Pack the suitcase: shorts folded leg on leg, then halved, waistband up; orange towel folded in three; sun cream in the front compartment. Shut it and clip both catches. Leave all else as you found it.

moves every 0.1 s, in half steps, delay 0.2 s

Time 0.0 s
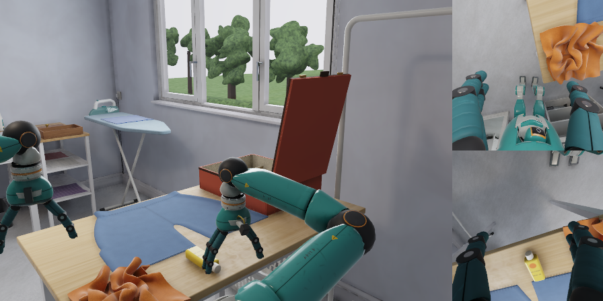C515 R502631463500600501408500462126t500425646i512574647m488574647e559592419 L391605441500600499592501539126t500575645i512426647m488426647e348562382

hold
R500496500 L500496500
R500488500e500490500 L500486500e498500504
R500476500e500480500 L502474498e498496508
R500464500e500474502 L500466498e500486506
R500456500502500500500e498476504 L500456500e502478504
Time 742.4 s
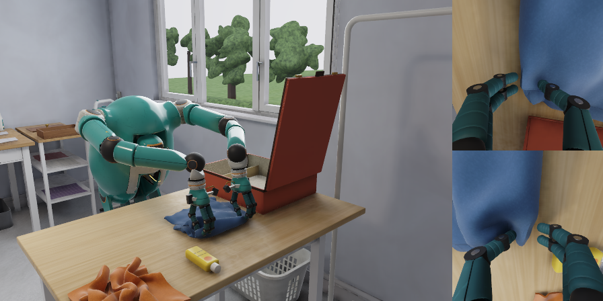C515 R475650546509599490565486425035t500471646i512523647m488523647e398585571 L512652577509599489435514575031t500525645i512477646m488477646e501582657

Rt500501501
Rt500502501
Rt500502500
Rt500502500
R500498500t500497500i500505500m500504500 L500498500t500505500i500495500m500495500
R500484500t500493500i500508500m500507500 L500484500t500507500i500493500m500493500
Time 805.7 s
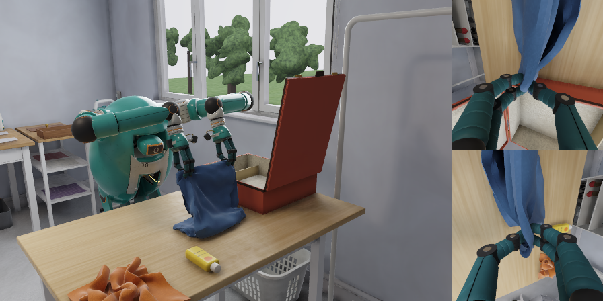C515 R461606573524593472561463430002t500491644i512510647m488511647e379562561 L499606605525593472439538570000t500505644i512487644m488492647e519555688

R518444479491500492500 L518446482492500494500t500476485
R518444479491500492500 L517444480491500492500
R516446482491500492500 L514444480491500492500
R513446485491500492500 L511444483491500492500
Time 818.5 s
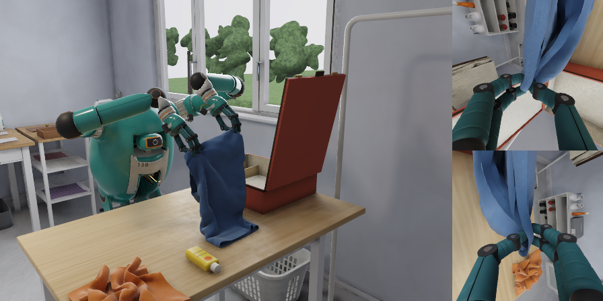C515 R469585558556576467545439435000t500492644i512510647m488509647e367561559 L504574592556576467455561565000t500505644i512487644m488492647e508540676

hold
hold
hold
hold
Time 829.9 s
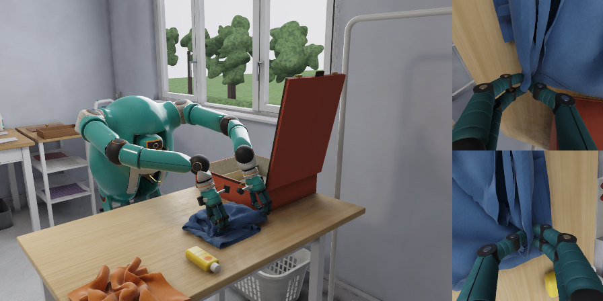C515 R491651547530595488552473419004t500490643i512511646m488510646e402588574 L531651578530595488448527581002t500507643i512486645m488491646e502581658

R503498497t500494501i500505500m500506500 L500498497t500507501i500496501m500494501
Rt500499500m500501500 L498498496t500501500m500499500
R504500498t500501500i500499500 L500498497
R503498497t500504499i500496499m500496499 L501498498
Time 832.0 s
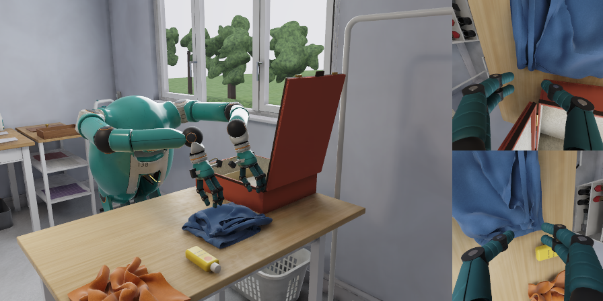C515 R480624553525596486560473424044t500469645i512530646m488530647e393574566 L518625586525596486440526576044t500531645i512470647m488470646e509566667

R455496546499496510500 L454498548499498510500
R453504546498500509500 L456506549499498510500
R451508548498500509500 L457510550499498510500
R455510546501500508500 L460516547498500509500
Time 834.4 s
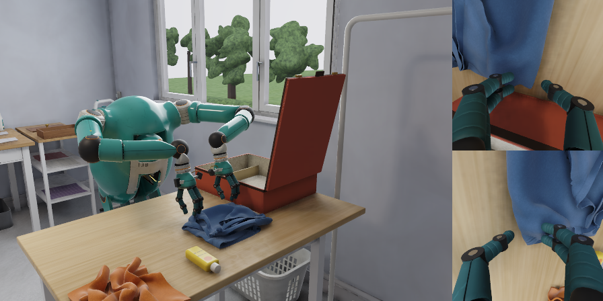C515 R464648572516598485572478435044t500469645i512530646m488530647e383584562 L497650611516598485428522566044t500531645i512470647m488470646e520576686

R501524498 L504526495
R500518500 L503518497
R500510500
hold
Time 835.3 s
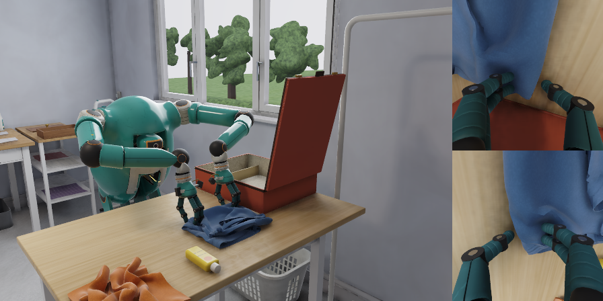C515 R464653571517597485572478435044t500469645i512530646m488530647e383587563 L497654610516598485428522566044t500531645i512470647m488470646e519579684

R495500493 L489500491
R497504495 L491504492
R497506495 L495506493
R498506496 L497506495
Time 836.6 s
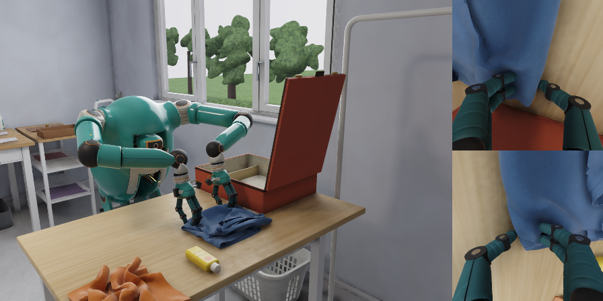C515 R463653569517597485572478435033t500475645i512525646m488525647e381587562 L495655607517597485428523565033t500525645i512475647m488475646e518580681

R500502500t500505500i500495500m500494500 L500506500t500495500i500506499m500505500
R500504500t500505500i500495500m500494500 L500506500t500495500i500506499m500505500
R499506502t500505500i500495500m500494499 L500508500t500495500i500506500m500505500
R500506500t500505500i500495500m500494499 L500508500t500495500m500505500
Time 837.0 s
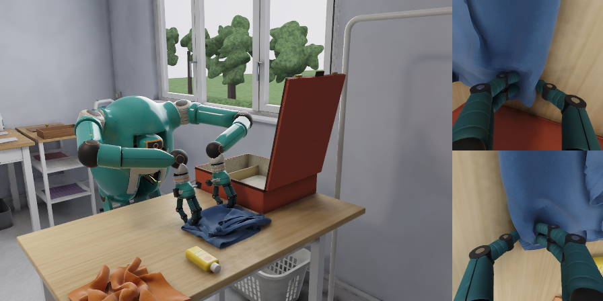C515 R463654569517597485572478435021t500481645i512519647m488520647e381587562 L495656607517597485428523565021t500519645i512481647m488481646e518581681

R500508500t500505500i500495500m500494500 Lt500495500i500505500m500505500
Rt500505500i500495500m500494500 L499508502t500495500i500506499m500505500
R500506500t500505500i500494500m500494500 Lt500494500i500507499m500505500
Rt500506499i500494499m500493499 Lt500496499i500502499m500506499
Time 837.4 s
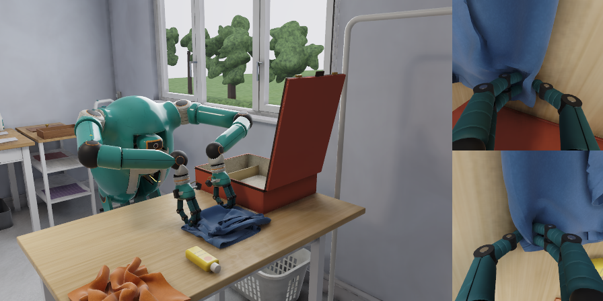C515 R463655570517597485572477435012t500486646i512515647m488515648e381587562 L495656607517597484428523565014t500515646i512484647m488485647e518581681

Rt500507499i500493499m500492499 L502506501t500499499m500507499
R498506499t500502499i500497499m500492499 Lt500497499i500503499m500503499
Rt500507497i500493497m500493497 Lt500486494i500511496m500510496
Rt500518491i500485494m500485493 Lt500476489i500519493m500518492
Rt500528485i500478490m500478489 Lt500471484i500524490m500523489
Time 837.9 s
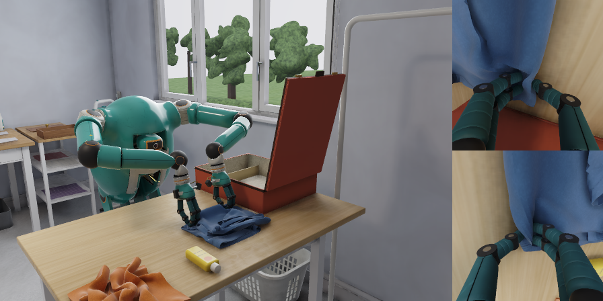C515 R463655570517597485572477435008t500487646i512514647m488512648e381587562 L495656607517597484428523565010t500513646i512485647m488486647e518581681

Rt500527484i500477489m500478489 Lt500477487i500520491m500519491
Ri500479490 Lt500478487m500519491
Li500520491
hold
L502506501
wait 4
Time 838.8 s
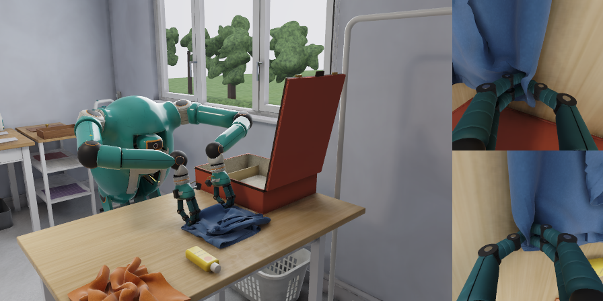C515 R463655570517597485572477435000t500492644i512509646m488509646e381587562 L494656607517597484428523565000t500506643i512489645m488491645e518581681

hold
hold
L502508501
hold
hold
hold
hold
L502506501
hold
L502508501
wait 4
R501496496500500500500 L501496498501500498500
R499484492 L502484494
R500468487500498497500 L503468490500500497500
R502454486498498496500 L503454487497498497500
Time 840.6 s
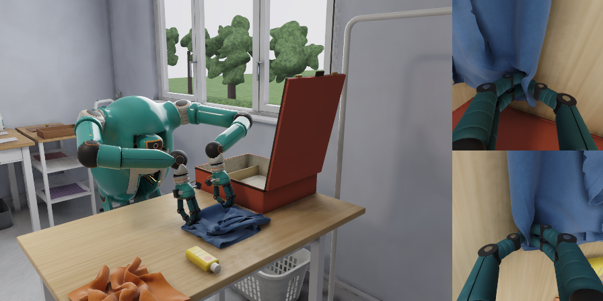C515 R463652569517597485572477435000t500492644i512509646m488509646e381587562 L495653606518597484428524565000t500506643i512490645m488491645e517580681

R503450484497498497500 L503450484497498497500
R501454483497498497500 L504450483498498496500
R503456481495500496500 L506454481497500495500
R504456483494502495500 L507454480494502495500
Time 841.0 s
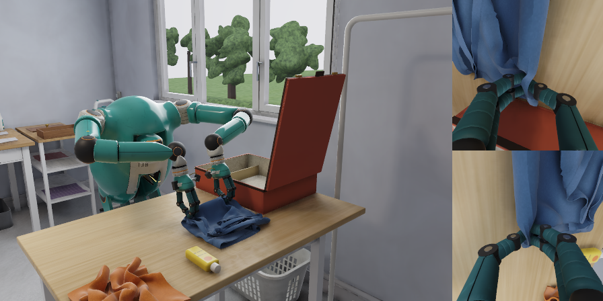C515 R463642565520596483572473436000t500492644i512509646m488509646e379581561 L496642602521596482428527564000t500506643i512490645m488491645e517575679

R506454481494502492500 L510456479492502494500
R507454480492502491500 L511456478494502492500
R508458478492502494500 L511456475494502492500
R509458477492504494500 L511456475494502492500
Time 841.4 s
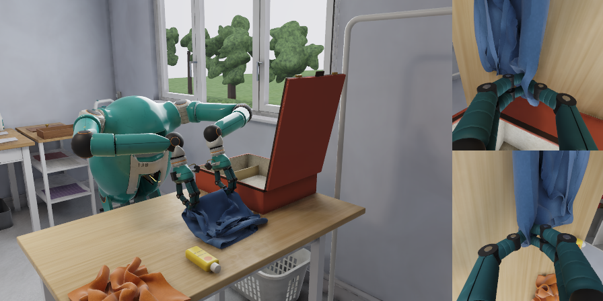C515 R465633561525594478570466437000t500492644i512509646m488509646e377577560 L498634598525594478430533564000t500506643i512490645m488491645e516570678

R509458477494504492500 L512458476494504492500
R508458478492502491500 L514458475491504492500
R510458479492502491500 L514458475491502492500
R510456479492502494500 L514456475492502491500
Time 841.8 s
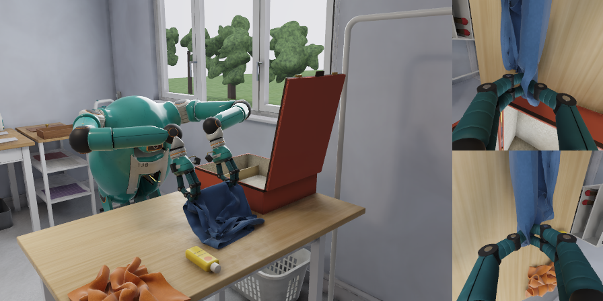C515 R467622556531591471566458438000t500492644i512509646m488509646e376573559 L501623592530591471434542563000t500506643i512490646m488491645e515566676

R510456479492504494500 L514456478494504492500
R511456481492504491500 L514456478492504494500
R513456479492504491500 L516456475491502492500
R513456479491502492500 L518456473492502491500
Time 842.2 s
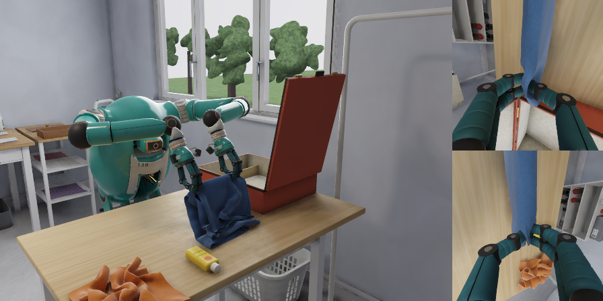C515 R470612551535587466561451438000t500492644i512508646m488508646e376569560 L504613586535587466438549562000t500506643i512490646m488491645e514562675

R513456479491502492500 L518456476492504491500
R511456481491504492500 L517456477491504492500
R510456485491504492500 L514454480491504492500
R508456491492504494500 L510454485491504492500
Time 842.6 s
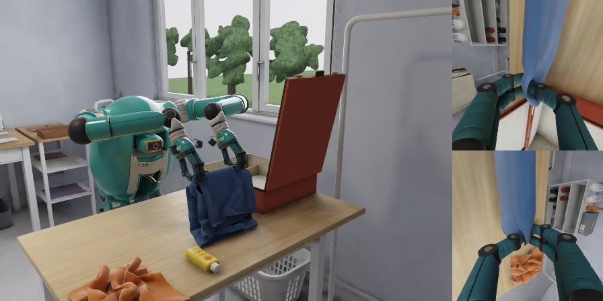C515 R472603547539583460558444440000t500492644i512508646m488508646e376565560 L508605581539583460443556560000t500505643i512490646m488491645e513558674

R502454494494504495500 L505454494492504494500
R500452500494502495500 L500454500495502496500
R496452505495502496500 L499454504497502497500
R492452509 L496454507497502497500
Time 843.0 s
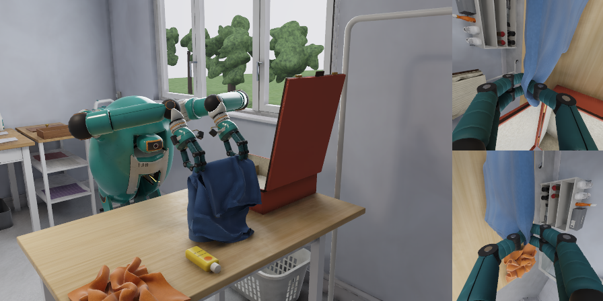C515 R473592546542579454553438442000t500492644i512508646m488508646e377561561 L509593579542579455447562558000t500505643i512490646m488491645e512554675

R490452515498502499500 L492454512498502499500
R489454519498502499500 L491452516498502499500
R487456521498502499500 L490456518498502499500
R489462519498502499500 L490462518498502499500
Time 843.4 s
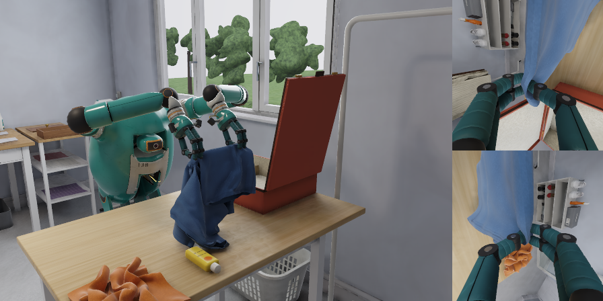C515 R471582549542578453551437442000t500492644i512508646m488508646e376556561 L508583582542577453449563558000t500505643i512490646m488491645e512549677

R490472515 L491472513
R492480512500502500500 L494482510501502498500
R495490506
L499496502
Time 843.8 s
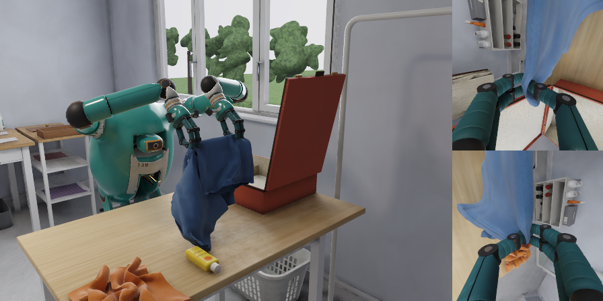C515 R469576552542577452550436441000t500492644i512508646m488508646e375552562 L506577585542577452450564559000t500505643i512490646m488491645e512546679

hold
R500498500
hold
hold
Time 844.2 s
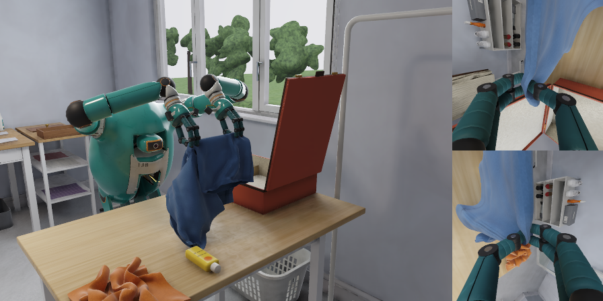C515 R469576552542577452550436441000t500492644i512508646m488508646e375552562 L506577585542577452450564559000t500505643i512490646m488491645e512546680

hold
hold
hold
R499498502
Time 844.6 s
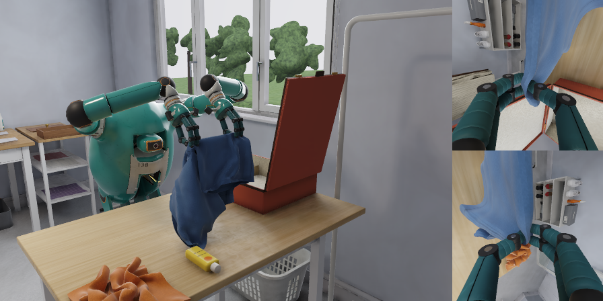C515 R469576552542577452550436441000t500492644i512508646m488508646e376552562 L506577585542577452450564559000t500505643i512490646m488491645e512546680

hold
hold
hold
E500496
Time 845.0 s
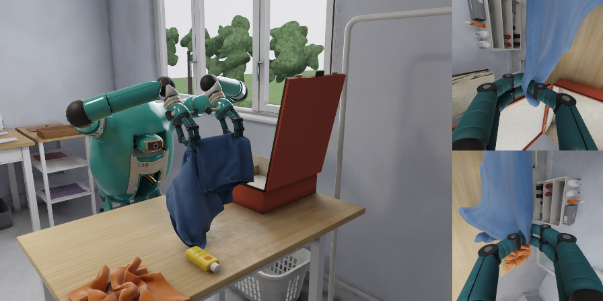C515 R469576552542577452550436441000t500492644i512508646m488508646e376552562 L506577585542577452450564559000t500505643i512490646m488491645e512546680

E500481
E500464
E500458
E500469
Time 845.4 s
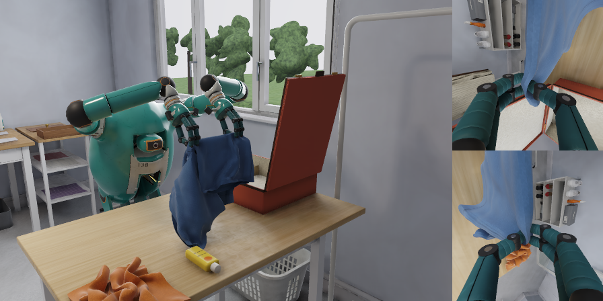C515 R469576552542577452550436441000t500492644i512508646m488508646e375552562 L506577585542577452450564559000t500505643i512490646m488491645e512546680

hold
hold
hold
hold
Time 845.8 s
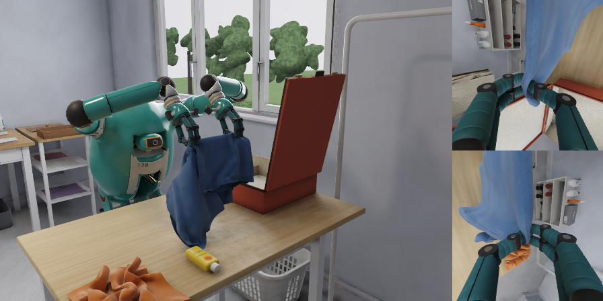C515 R469576552542577452550436441000t500492644i512508646m488508646e375552562 L506577585542577452450564559000t500505643i512490646m488491645e512546680

hold
hold
hold
hold
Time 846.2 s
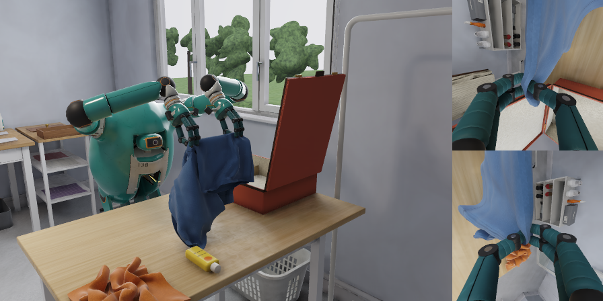C515 R469576552542577452550436441000t500492644i512508646m488508646e375552562 L506577585542577452450564559000t500505643i512490646m488491645e512546680

hold
hold
hold
hold
